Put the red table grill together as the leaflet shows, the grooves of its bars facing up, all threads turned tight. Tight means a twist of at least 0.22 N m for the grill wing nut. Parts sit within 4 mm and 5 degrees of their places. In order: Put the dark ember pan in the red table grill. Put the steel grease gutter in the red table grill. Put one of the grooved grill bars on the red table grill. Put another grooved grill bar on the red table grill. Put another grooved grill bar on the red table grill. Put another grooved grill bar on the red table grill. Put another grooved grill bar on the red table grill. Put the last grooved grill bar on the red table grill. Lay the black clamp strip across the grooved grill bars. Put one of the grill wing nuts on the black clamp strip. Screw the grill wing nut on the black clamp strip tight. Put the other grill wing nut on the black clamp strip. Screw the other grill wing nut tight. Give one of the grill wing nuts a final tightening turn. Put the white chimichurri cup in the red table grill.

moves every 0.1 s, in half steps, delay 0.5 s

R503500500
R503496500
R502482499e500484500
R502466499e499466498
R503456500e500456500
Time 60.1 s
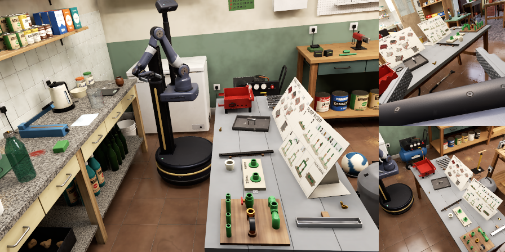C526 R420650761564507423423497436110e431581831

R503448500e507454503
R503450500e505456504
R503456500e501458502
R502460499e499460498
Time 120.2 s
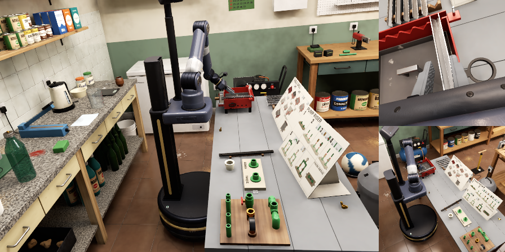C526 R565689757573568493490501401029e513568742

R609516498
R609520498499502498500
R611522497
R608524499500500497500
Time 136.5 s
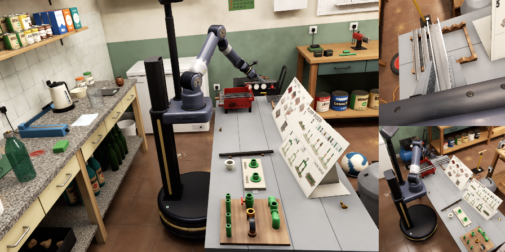C526 R619677770576564490487501401024e537577736

R411548507
R429546504
R450536502
R473522500
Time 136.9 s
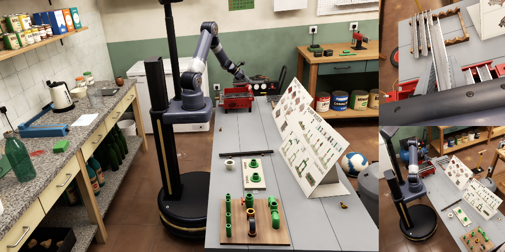C526 R597679773576564491488500401024e526571739

hold
hold
hold
R499498498
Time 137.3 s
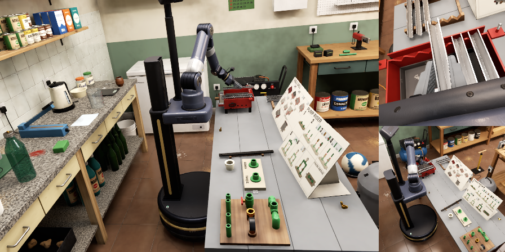C526 R580689774576564491489500401024e519574746

hold
hold
R500498497
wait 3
R498508497
R498520497502498499500
R499528498
R499530498
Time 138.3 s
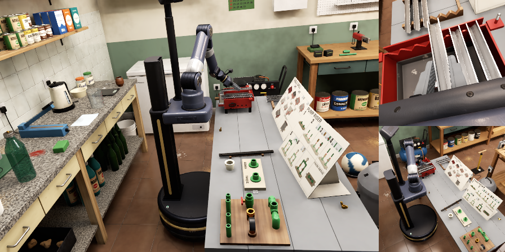C526 R578691775576564491489500401024e518576749

R499528498
R498522497
R498512497
hold
hold
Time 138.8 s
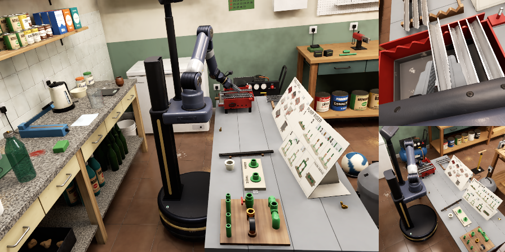C526 R578695774577564492490501401024e519578751

R499502498500500500510
R499502498500500500505
R499500498
hold
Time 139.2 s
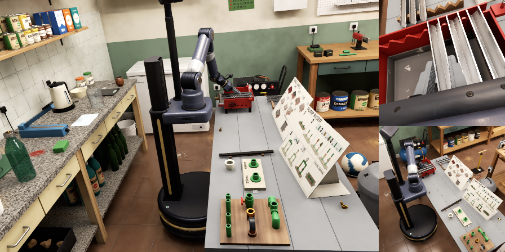C526 R578699774576564492489501401024e520582754

hold
hold
R499492498
R497486500
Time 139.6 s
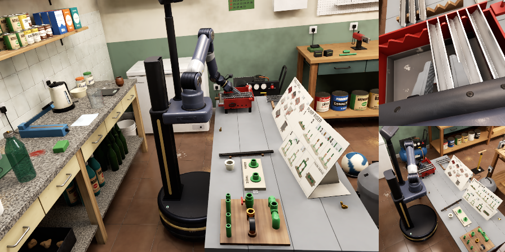C526 R578700774576564492489501401029e521582754

R496478498
R494470499
R493462500
R492460499
R493464497
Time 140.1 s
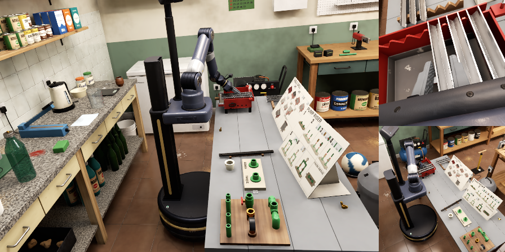C526 R578699774576564492489501401029e520582753

R494472499
R497484500
hold
hold
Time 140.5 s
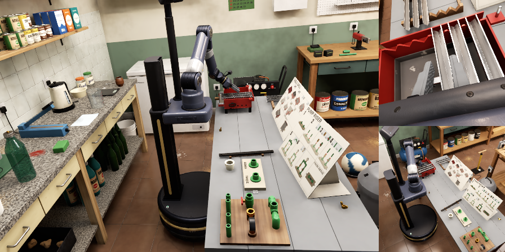C526 R576692775576564493490501401029e518577750

hold
hold
B499503500
B496512500
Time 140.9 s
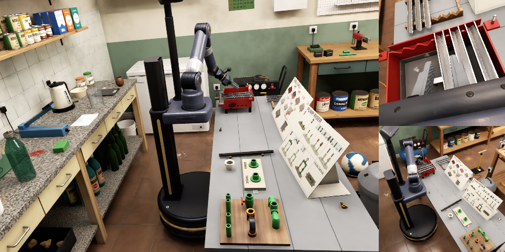C526 R575687775576564492489501401029e516573747

B491525500
B486538499
B483547499
B481553499
B479557499
B479557499
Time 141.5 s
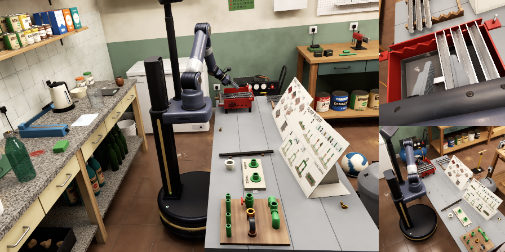C526 R575687776576564493489501401029e515573749

B481552500
B484545500
B487535499
B492523499
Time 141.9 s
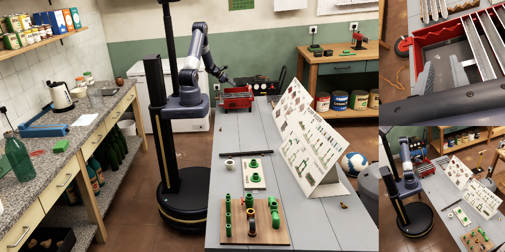C526 R571687796576564492489501401029e511573769

B496511500
hold
hold
hold
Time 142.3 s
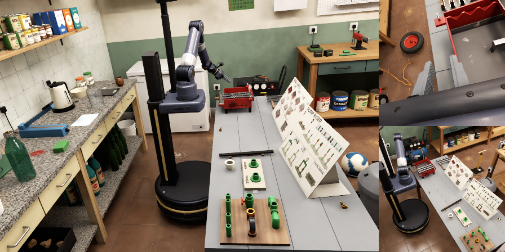C526 R565687820576564492489501401029e505573792

hold
hold
hold
R521492488
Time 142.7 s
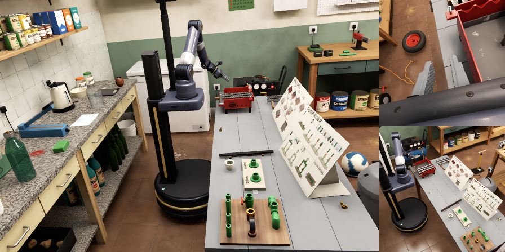C526 R564687826576564492489501401029e504573799

R547486476
R569484463501502502500
R585482457
R593486451500500503500
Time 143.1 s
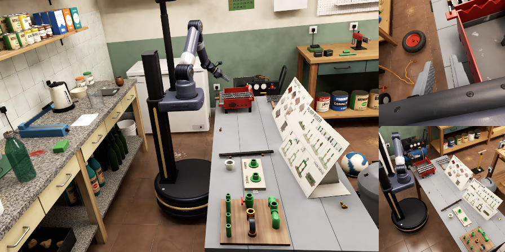C526 R564687826576564492489501401029e504573799

R594490450500500503500
R594496450
R593502451501502502500
R593508451
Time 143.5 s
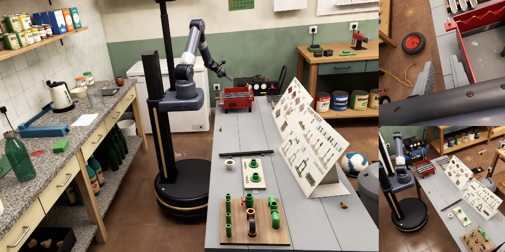C526 R573685822576564492488501401029e509572795

R591512452501500502500
R593516451500500503500
R593518451
R591522452500502500500
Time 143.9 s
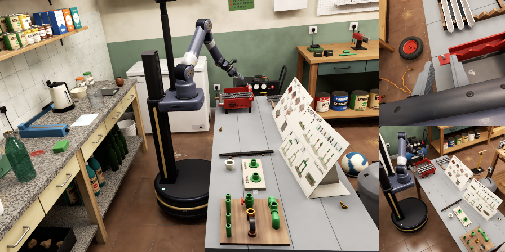C526 R594683811575566491488501401029e520572786

R589526453
R589530453501502502500
R587534453
R585538454
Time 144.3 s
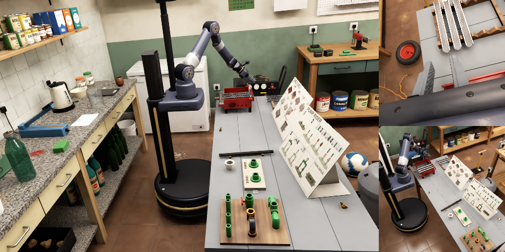C526 R615686801573567491487500401029e533577779

R585542457500500500500
R583546458500500503500
R577548460
R564542466
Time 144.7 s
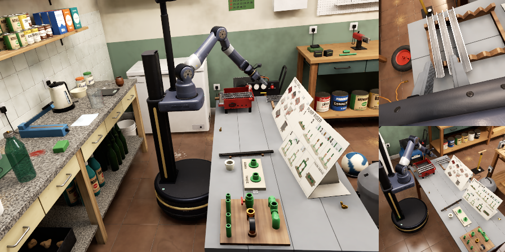C526 R635692790572568490486500401029e545586773

R544530476
R522516487
hold
hold
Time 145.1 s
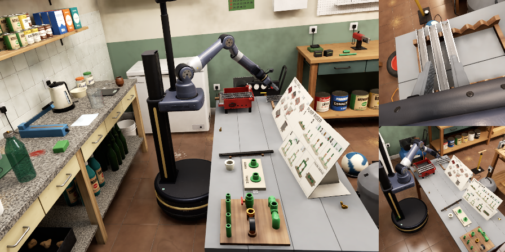C526 R654702781571569489486500401029e556601768

hold
hold
hold
hold
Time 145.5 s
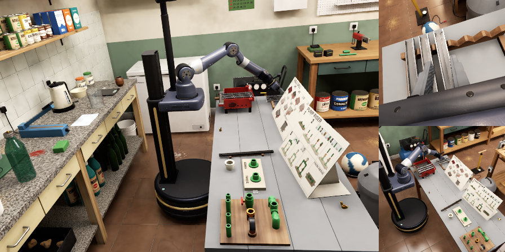C526 R665709775571570490486500401029e562612764

hold
R497496500
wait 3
R499508498
R500520497
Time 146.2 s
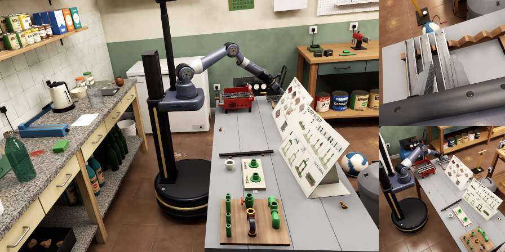C526 R665709775571569490486500401029e562612764

R502530496502502499500
R502530496
R499532496
R500528497
R502524499
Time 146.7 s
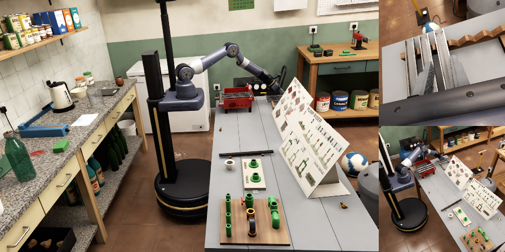C526 R665711775571569490486500401029e562613764

R500516500
R499508498
hold
hold
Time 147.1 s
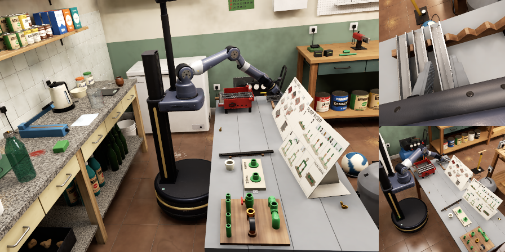C526 R665718775571569489485500401029e563619765

R497498500501500502471
hold
hold
hold
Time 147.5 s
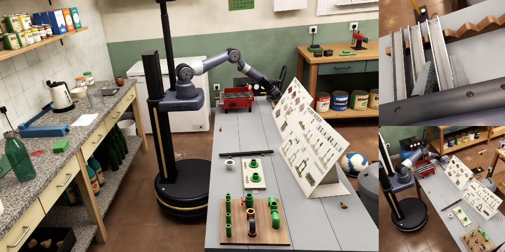C526 R666721775571569489485500401029e564623765

hold
hold
R499488498
R499478498
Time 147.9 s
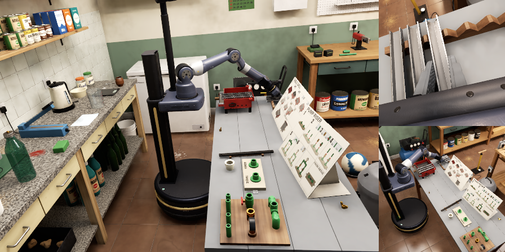C526 R666721775571570489485501401024e564623765

R499462498
R496452498
R487438499
R474430501
R456422504
R440420506500498500500
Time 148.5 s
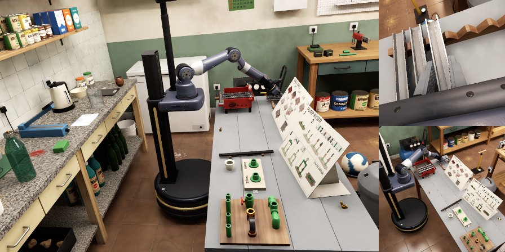C526 R666719775571570490485501401024e564621764

R427420505
R420426505
R414430507
R410438508498500501500
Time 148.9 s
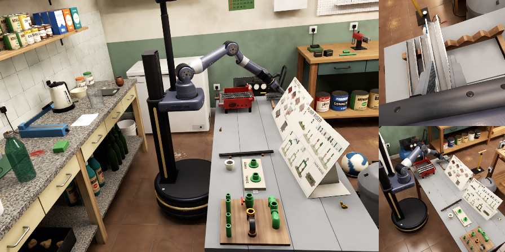C526 R662705775571570490485501401024e561610764

R404448507498498501500
R400458508
R395468508
R394476510
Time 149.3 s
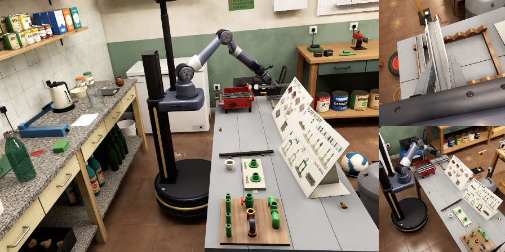C526 R647689777571569491486501401024e551589764

R393490508500498500500
R393502508
R395516508
R397528510
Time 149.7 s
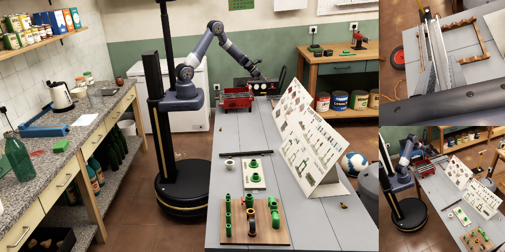C526 R626679779571570491487500401024e537573764

R403542508
R413548506498498501500
R429546504
R448536503501498502500
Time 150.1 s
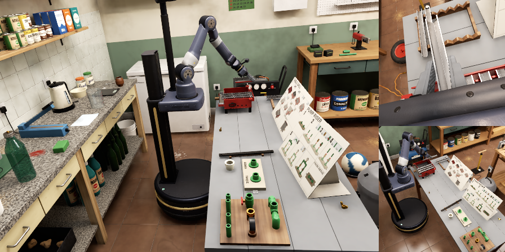C526 R603677782572569492488500401024e525564766

R471520501
hold
hold
hold
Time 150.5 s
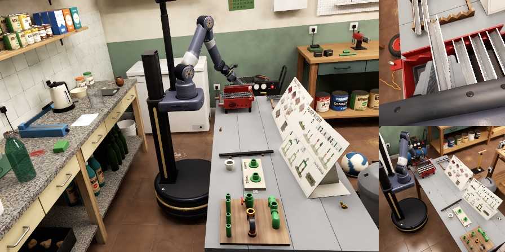C526 R584687784571569492489499401024e521565772

hold
hold
R500498497
hold
hold
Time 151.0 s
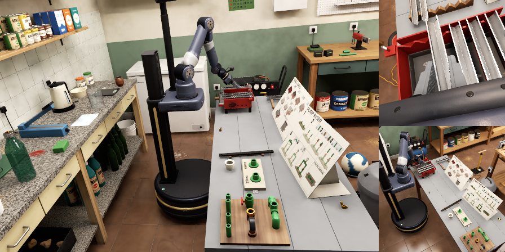C526 R579691784571570492489500401024e522567777

hold
R499510496
R499520496
R499526496502502499500
R498528497
R499528498
R499522498
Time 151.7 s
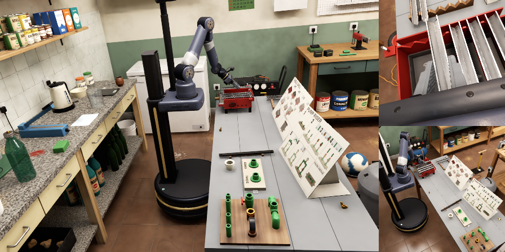C526 R579691784571570493490500401024e522567777

R498510497
hold
R499500498
hold
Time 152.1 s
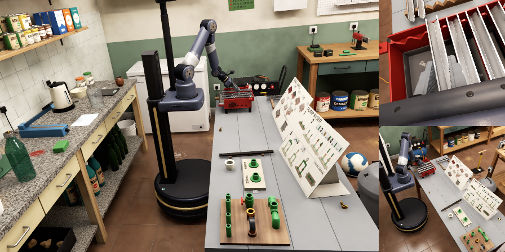C526 R579697784571570492489501401024e527572780

R499500498501500502510
R499500498501500502505
hold
hold
hold
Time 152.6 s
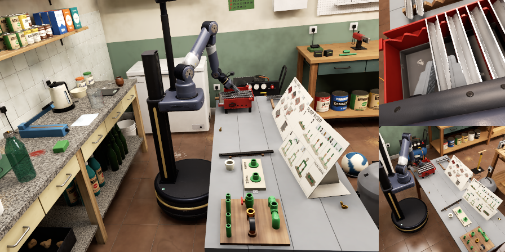C526 R579700784572569492489501401024e529575782

hold
R499492498
R496484498
R494474499
R494466499
R497460500
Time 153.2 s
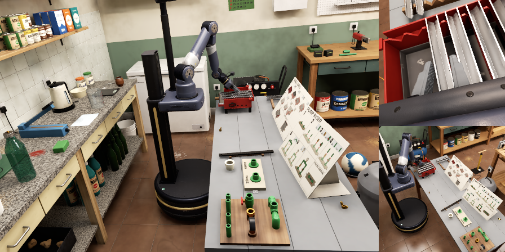C526 R579700784571570493489501401029e529575782

R503458498
R526466499499500498500
R552476500
R579490500
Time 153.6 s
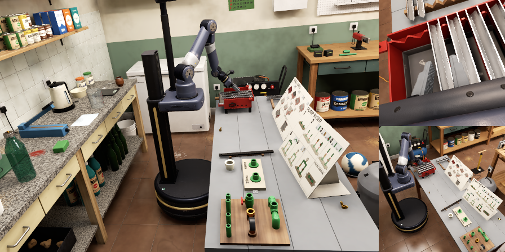C526 R578696784571570493489501401029e527572780

R595500499500502497500
R602506498
R604510497499502496500
R604516497
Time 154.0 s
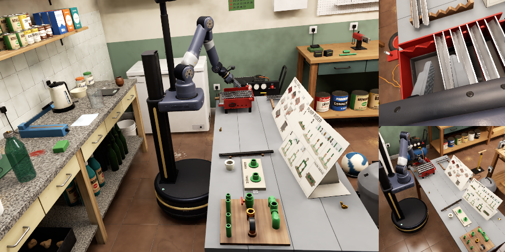C526 R582688784571570492489501401029e522566775

R602520498
R599520501500500497500
R600522499499502496500
R598526499
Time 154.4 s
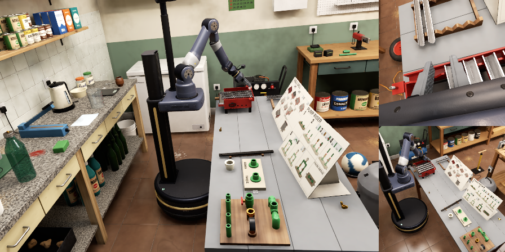C526 R603688784572569491488501401029e529570772

R598530499500500497500
R596532497499500496500
R596536500
R595538499500502497500
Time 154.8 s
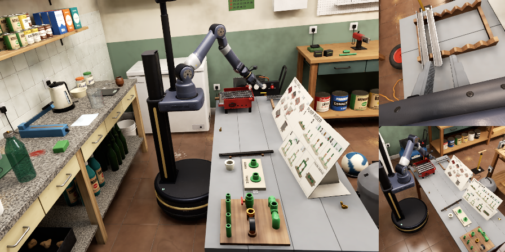C526 R625693784573567490487500401029e541580771

R588538499500502497500
R570534499
R549526500500500497500
R526512501
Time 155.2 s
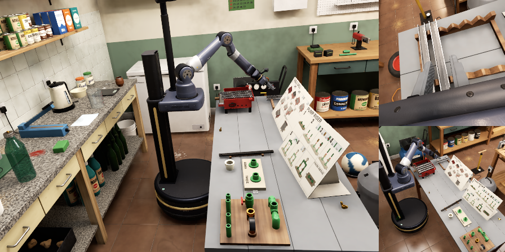C526 R647700783574566489486500401029e552594770

hold
hold
hold
R499498498
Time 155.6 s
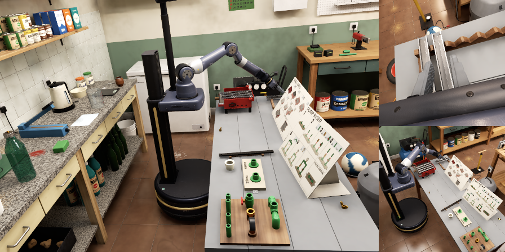C526 R665708783575565488485500401029e560612770

hold
R499504498
R497512500
R498522501
R498530501
R498534501
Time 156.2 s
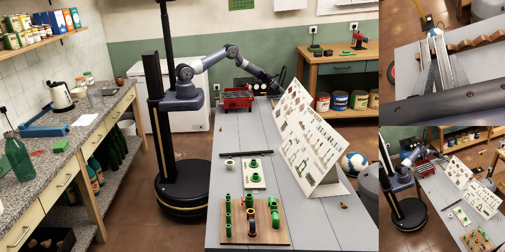C526 R667709784575565489485500401029e561616770

R500530500
R500526500
R499520498
R499512498
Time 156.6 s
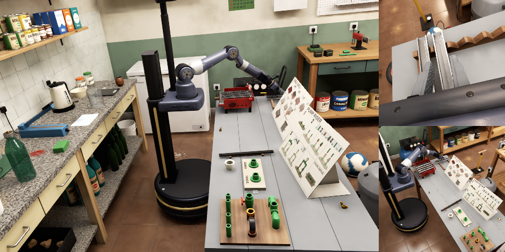C526 R667713784575565489485500401029e562619770

hold
hold
R499498498502500499471
hold
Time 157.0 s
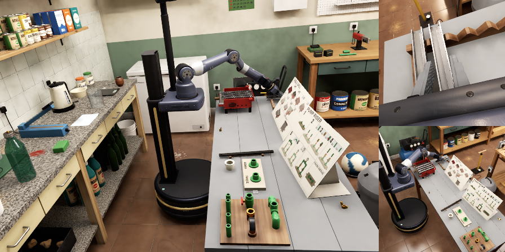C526 R667720784575565489485500401029e563625770

hold
hold
hold
hold
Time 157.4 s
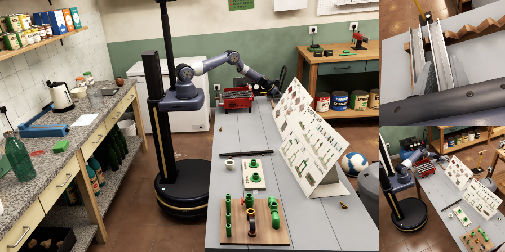C526 R667721784576565489485500401029e563627770

hold
hold
hold
hold
hold
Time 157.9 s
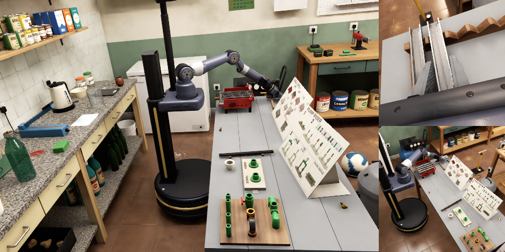C526 R667721784576564489485501401024e563627770

R497496500
hold
R497494500
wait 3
R498488497
R499478498
R497464500
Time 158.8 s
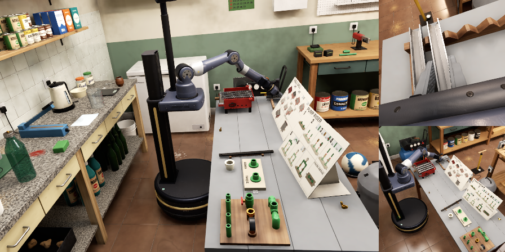C526 R667721784576564489485501401024e563627770

R494452499
R487438499
R476430500
R458422503
R440420506
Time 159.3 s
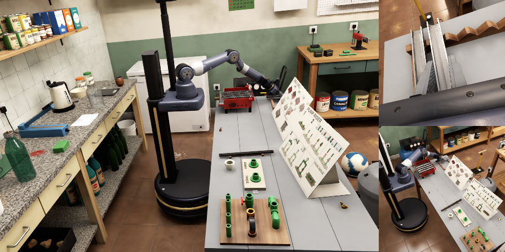C526 R667719784576564489485501401024e563625770

R429422507500498500500
R420424505
R416432506
R411440507498500501500
